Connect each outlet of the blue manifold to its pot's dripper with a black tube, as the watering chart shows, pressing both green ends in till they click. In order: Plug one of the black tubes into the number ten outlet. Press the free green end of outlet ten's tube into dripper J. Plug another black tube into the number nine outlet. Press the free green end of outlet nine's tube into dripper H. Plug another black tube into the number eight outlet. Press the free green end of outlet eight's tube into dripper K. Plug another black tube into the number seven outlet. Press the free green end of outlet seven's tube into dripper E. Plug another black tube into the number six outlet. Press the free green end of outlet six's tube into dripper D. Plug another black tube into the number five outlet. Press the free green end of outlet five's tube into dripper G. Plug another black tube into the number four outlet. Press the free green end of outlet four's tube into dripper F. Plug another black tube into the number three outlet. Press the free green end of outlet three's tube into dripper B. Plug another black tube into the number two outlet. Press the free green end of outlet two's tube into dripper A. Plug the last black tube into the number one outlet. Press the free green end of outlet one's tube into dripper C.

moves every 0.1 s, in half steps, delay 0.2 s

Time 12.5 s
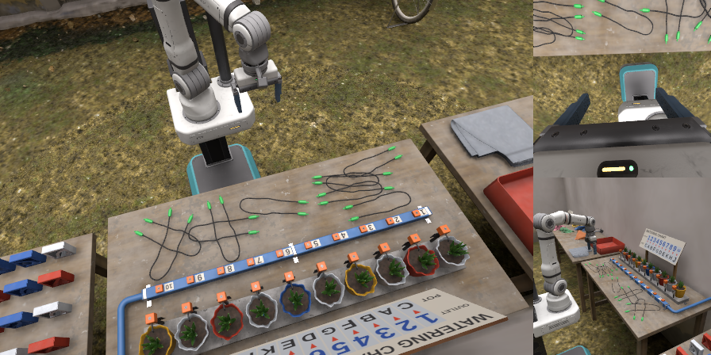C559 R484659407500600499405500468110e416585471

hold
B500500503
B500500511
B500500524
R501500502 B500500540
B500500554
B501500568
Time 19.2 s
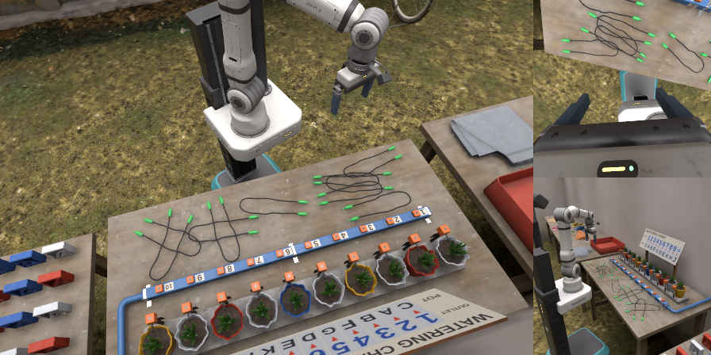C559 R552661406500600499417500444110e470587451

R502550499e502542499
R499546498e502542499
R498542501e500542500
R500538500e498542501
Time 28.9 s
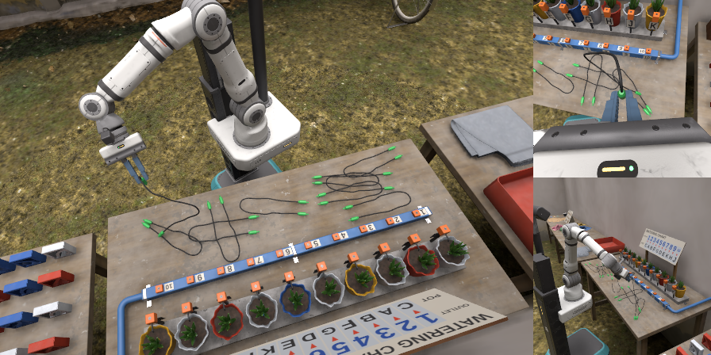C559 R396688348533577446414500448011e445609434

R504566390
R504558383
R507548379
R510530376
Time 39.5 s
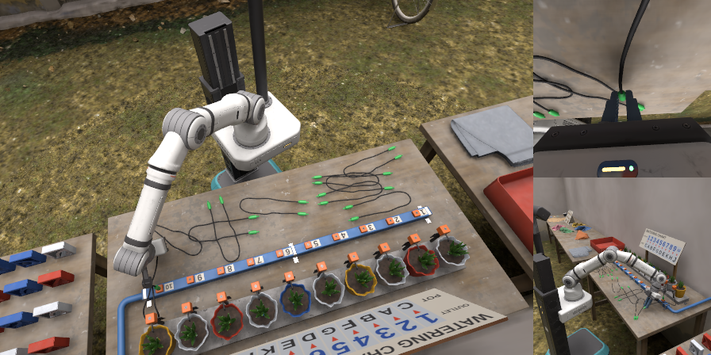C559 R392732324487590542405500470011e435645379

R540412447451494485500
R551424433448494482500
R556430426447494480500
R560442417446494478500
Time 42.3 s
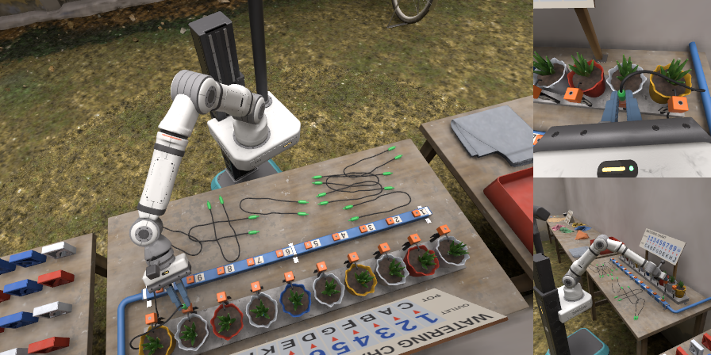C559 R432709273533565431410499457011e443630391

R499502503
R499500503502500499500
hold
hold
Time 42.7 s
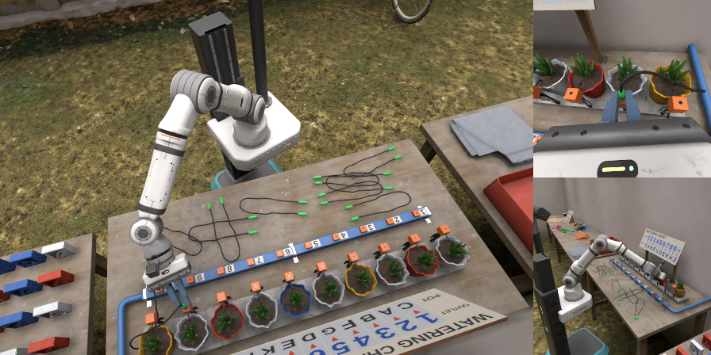C559 R432709273533563430410500457011e443629391

R501500502501498502533
hold
R499500503502500499500
hold
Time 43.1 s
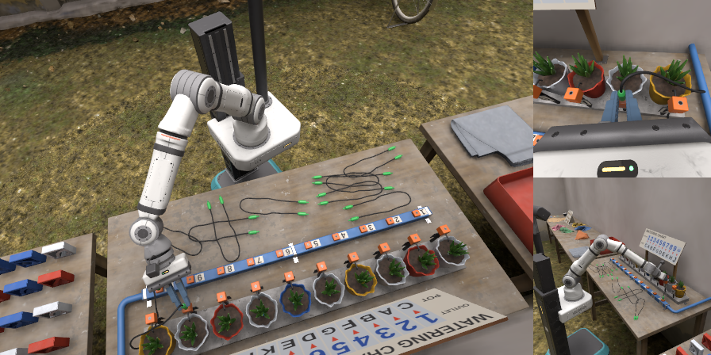C559 R432709273533564431410499456015e443629391

R500500500
hold
hold
hold
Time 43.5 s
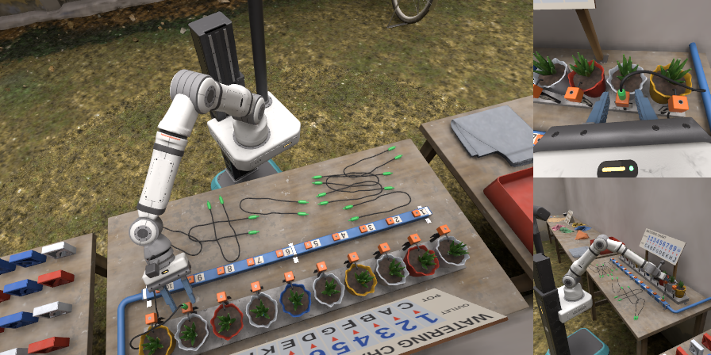C559 R432709273533564431410500456044e443629391

R497498504
R490488519
R479478538504498503500
R462472561515494508500
R448476577528488515500
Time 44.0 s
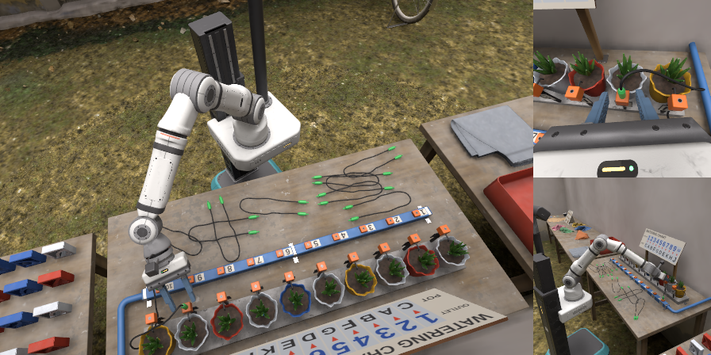C559 R430707276533564431410500456044e443627395

R439482586538484521500
R435490588544482524500
R430496591546482528500
R428502591548482531500
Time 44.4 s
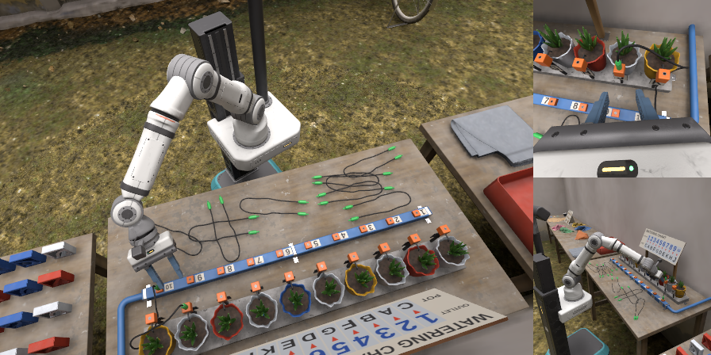C559 R418703292530581450415499448044e441623401

R428508591547482534500
R428514591545482535500
R430520591546480537500
R429526589544480538500
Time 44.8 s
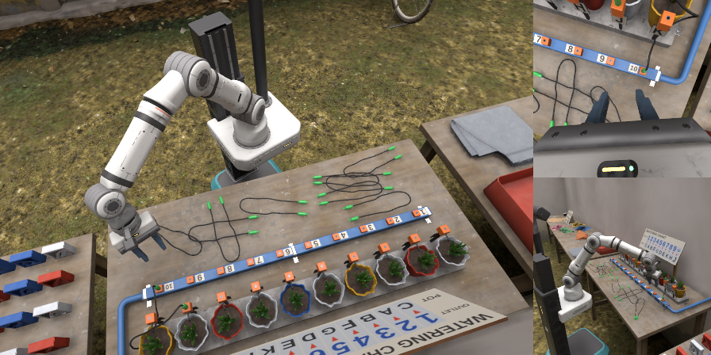C559 R401704315510599487424499435044e439623401

R432536585541482540500
R434544582539482541500
R441554573537480541500
R447566563536480542500
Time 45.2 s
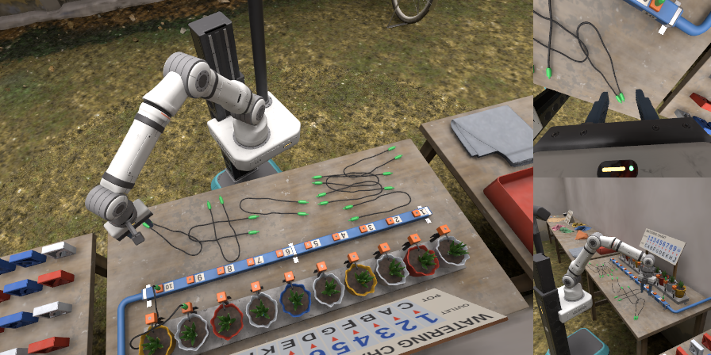C559 R386711333481597517433500425044e439624401

R458576553533482542500
R468582539529484539500
R482572521522486534500
R493556508516488526500
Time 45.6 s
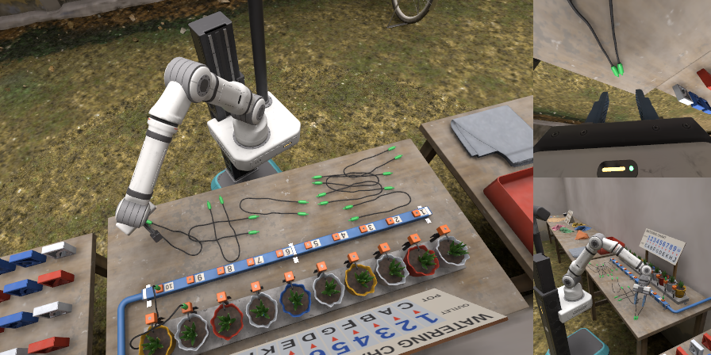C559 R377725344454582532443500418044e439628395

R499530503509494513500
hold
hold
R500500500
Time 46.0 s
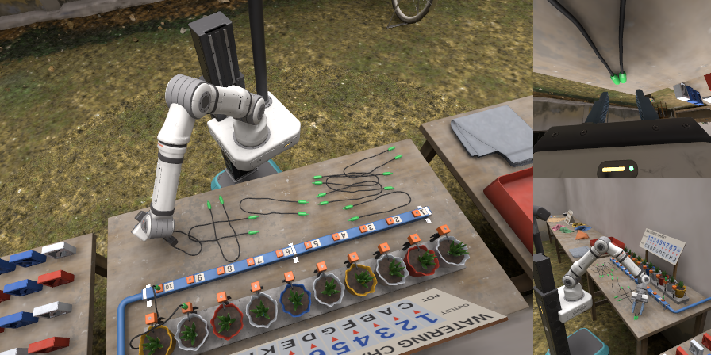C559 R375735346440571537448500415044e439632389

hold
hold
R502502499500500500475
R504502495
R508504494
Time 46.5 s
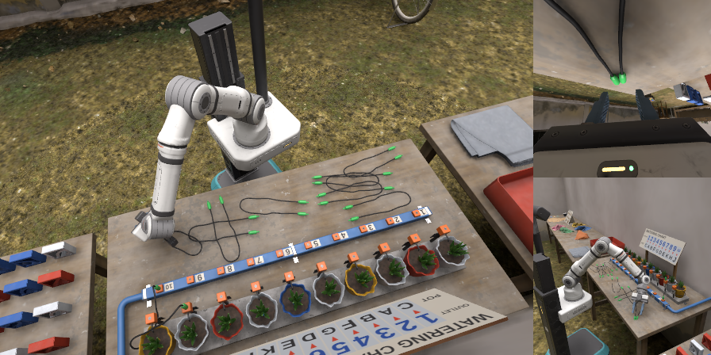C559 R375735346440571537448500415043e439632389

R508504494
R507504492
R507502492
R510504493500498500500
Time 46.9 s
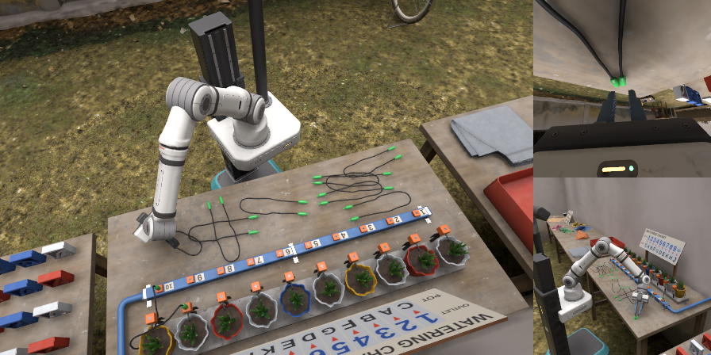C559 R377736344440571537448500415019e440633388

R508504494
R508504494
R507502492
R507502492
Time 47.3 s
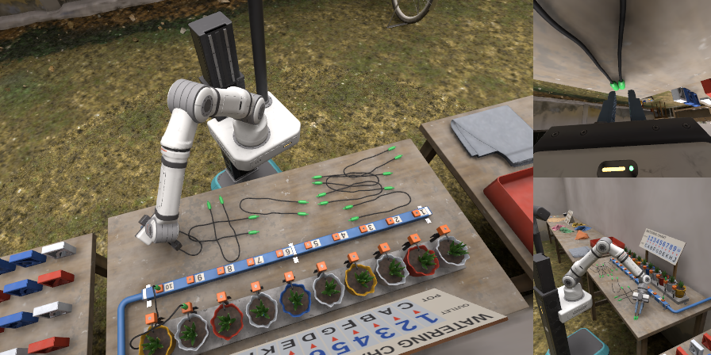C559 R378736343439571536449500414019e441634387

R508502494
R508504494
R508504494
R504506495
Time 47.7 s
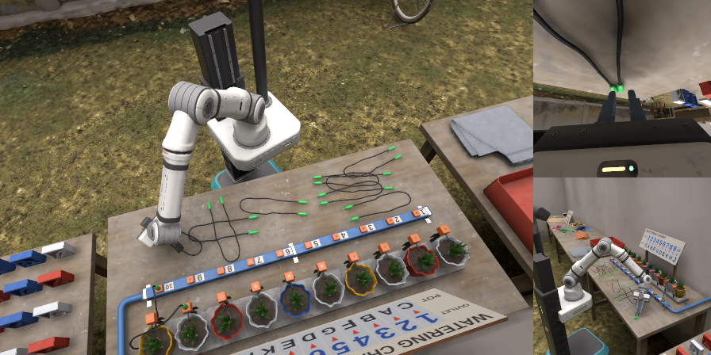C559 R380737341439571536449500414019e441634386

R501510497
R500512500
R500512500
R500510500
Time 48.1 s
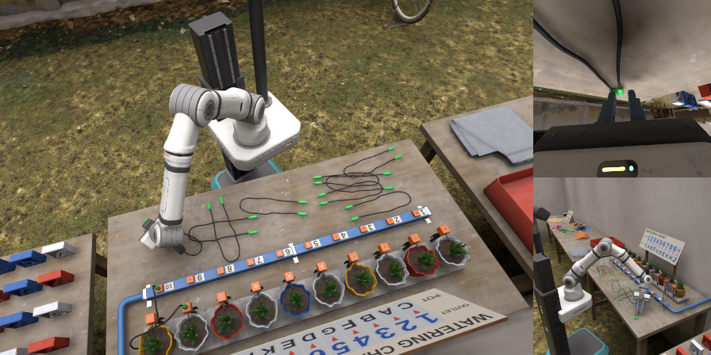C559 R381739340439571536449500414019e441636385

R498510501
R498510501
R500510500
hold
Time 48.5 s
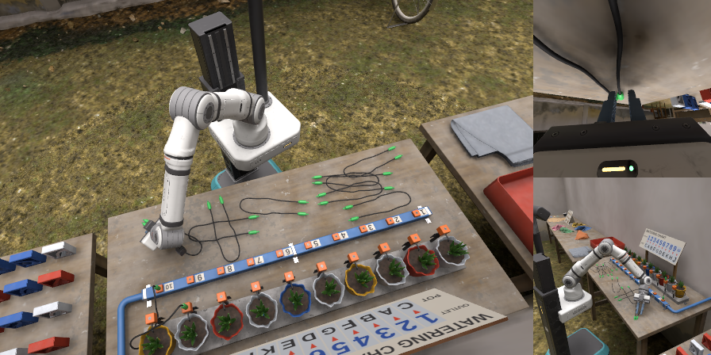C559 R381741340439571536449500414019e441637384

R500504500
hold
hold
hold
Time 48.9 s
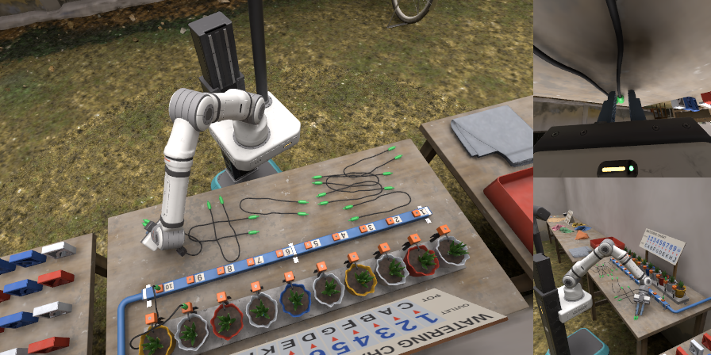C559 R381743340439571536449500414019e441637383

R500498500500500500481
hold
R500500500
hold
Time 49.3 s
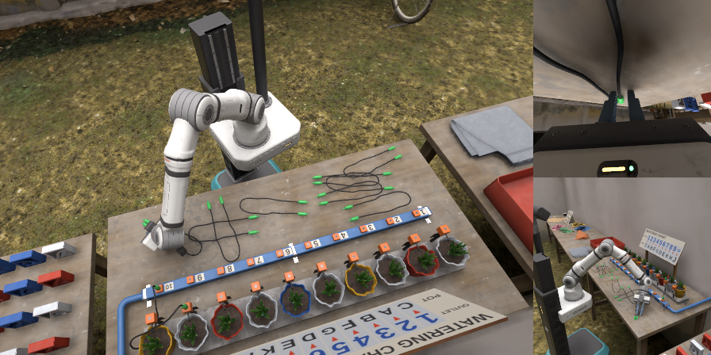C559 R381743340439571536449500414004e441637383

hold
hold
R500498500
R498494496500498500500
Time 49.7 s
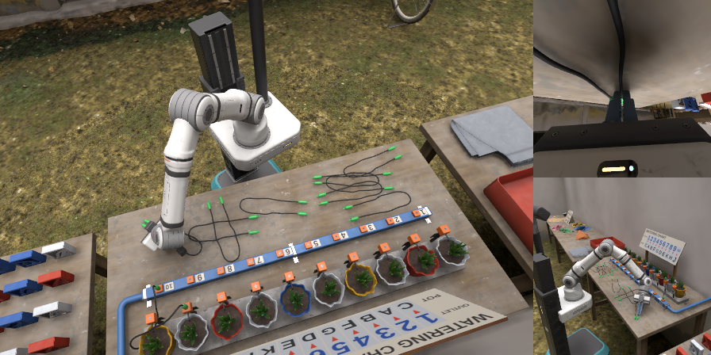C559 R381743340439571536449500414003e441637383

R496492493500496500500
R494496489500494500500
R492500488500494500500
R493504490500496500500
